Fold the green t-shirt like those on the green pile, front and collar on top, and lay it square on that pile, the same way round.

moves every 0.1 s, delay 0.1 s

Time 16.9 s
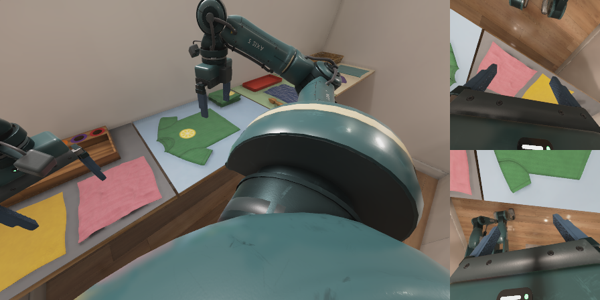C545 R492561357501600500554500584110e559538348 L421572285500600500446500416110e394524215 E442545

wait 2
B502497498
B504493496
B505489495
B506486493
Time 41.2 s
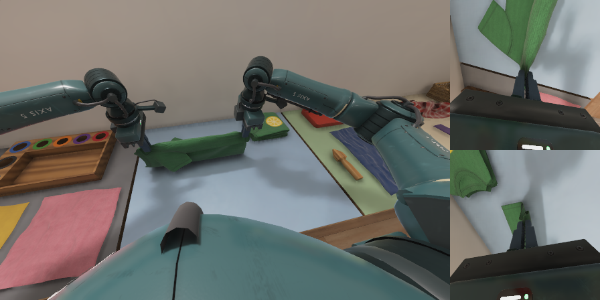C548 R516592347497599513520514403004e587552313 L436592331497599514520514403005e382534272 E488548

R502512493505500501500 L502511493505500501500
R502510492506500501500 L502511491505500501500
R502510490506500501500 L502511490506500502500
R502510489506500502500 L502510489506500502500
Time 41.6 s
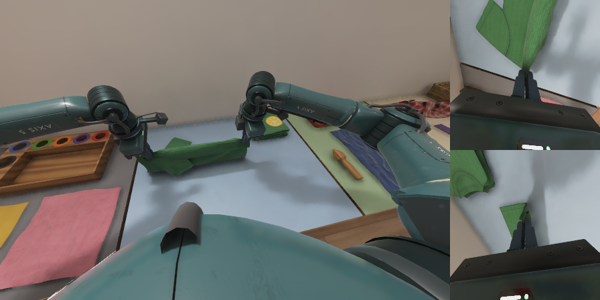C548 R517596344495598521520522404004e590554311 L437597327496598521520521404005e380534270 E488548

R503510489506500502500 L502509488506500501500
R503510488506500501500 L502510488506500501500
R503509488506500501500 L502510488506500502500
R503509489506500501500 L502509489506500502500
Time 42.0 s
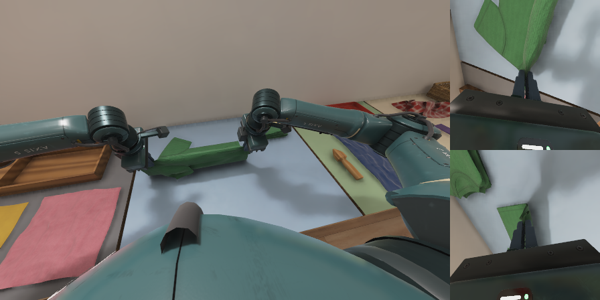C548 R518601339493595530519531407004e595556307 L438601322494595530519530407005e377537267 E488548

R503510489505501501500 L503510489505500501500
R502511489505501501500 L503511489505500501500
R502510490505500501500 L502510489505500501500
R502510490505500501500 L502510489505500501500
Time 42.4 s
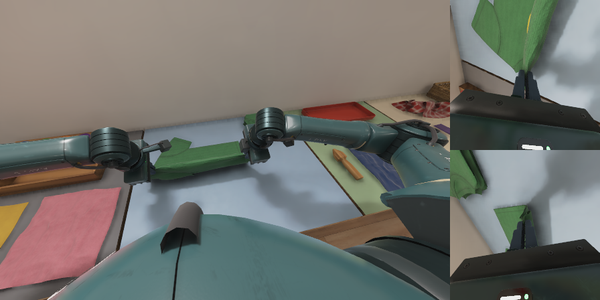C548 R519605334492592537518538409004e598559304 L439605318493592537519538409005e376540265 E488548

R502510489505500501500 L502510490506500502500
R503511489506500501500 L502511490506500502500
R503511490506500501500 L502511489505500501500
R502510490505500501500 L502511489505500501500
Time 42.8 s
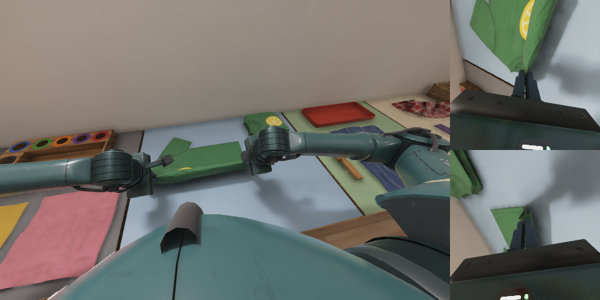C548 R520609330490589544518545413004e600562301 L440609313491589545518546413005e376543264 E488548

R502510489505500501500 L502510489505500501500
R503510489505500501500 L502510489505500501500
R503511489504500501500 L502511489504500501500
R503510489503500500500 L502510489503500501500
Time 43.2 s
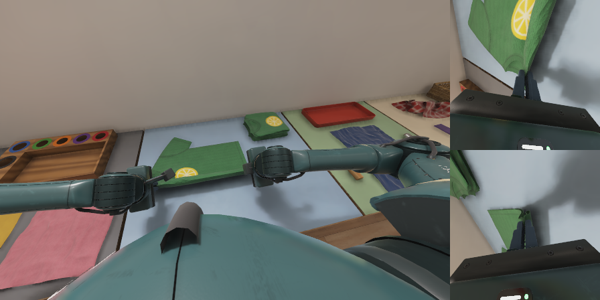C548 R521614325489585551517552417004e602565298 L441614308490585551517552417005e375548262 E488548

R503510488502500500500 L502510488502500501500
R503510488502500500500 L502510488502500501500
R501510488502500501500e501502497 L503510488502500501500
R498509488502500501500e496485513 L503510489
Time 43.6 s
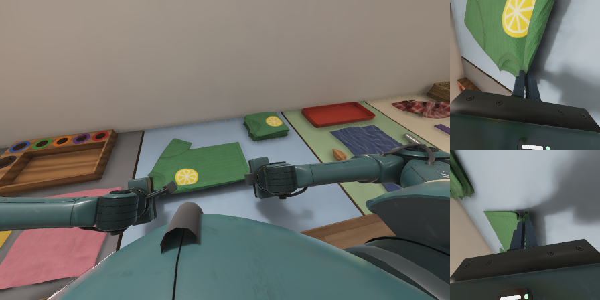C548 R522618320488583554517555418004e603568295 L441618303489583554517556419005e376552262 E488548

R500508490e489466527 L502508491501500500500
R502506493e485460530 L501506493501500500500
R504504496e482464524 L500504495
R503503497500500499500e488478515 L500502497501500500500
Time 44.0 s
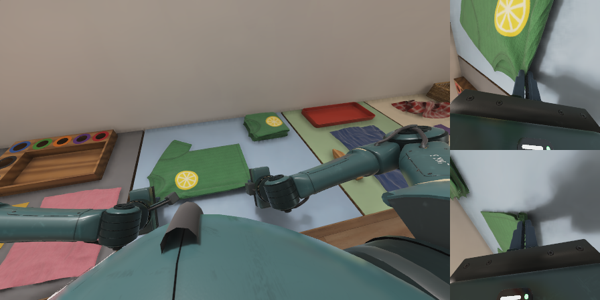C548 R522622316487582556516558420004e599557304 L442622299489582556517557420005e377556261 E488548

R502502499e495491506
hold
L500500500
hold
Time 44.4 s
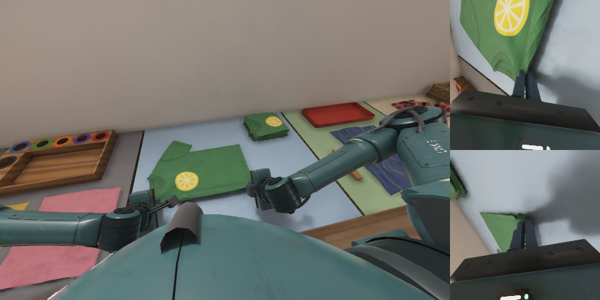C548 R523622315488582556517557420004e596551308 L442622299489582556517558420005e376557261 E488548

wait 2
R500498500500500500520 L500498500500500501520
R500497500 L500497500
L500498500500500500500
R500499500
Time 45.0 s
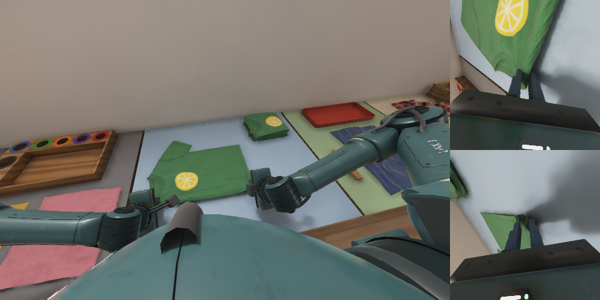C548 R523622315488582556517557420022e596551308 L442622299488582556516558420020e377556261 E488548

hold
hold
hold
R500499498499500500500 L500499499498500500500
R501498496497500500500 L501498497497500499500
